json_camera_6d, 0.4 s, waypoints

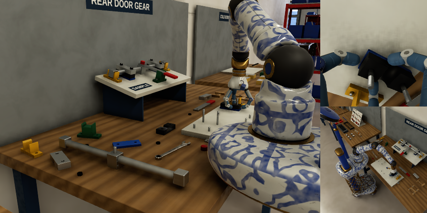R 353 4 1288, -1 96 27, -85 -15 51, 50, tips 0 -33 134, 29 16 134, -29 16 134. Base. Camera 376, 0 -96 -26
{"arm": {"position": [0.353, 0.004, 1.288], "rotation": [-0.528, 0.226, -0.819, -0.849, -0.152, 0.506], "gripper": 0.050, "thumb": [0.000, -0.033, 0.134], "index": [0.029, 0.016, 0.134], "middle": [-0.029, 0.016, 0.134]}, "base": [0.000, 0.000, 0.000]}

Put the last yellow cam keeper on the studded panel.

{"arm": {"position": [0.351, -0.020, 1.281], "rotation": [-0.528, 0.226, -0.819, -0.849, -0.152, 0.506], "gripper": 0.050, "thumb": [0.000, -0.032, 0.134], "index": [0.029, 0.016, 0.134], "middle": [-0.029, 0.017, 0.134]}, "base": [0.000, 0.000, 0.000]}
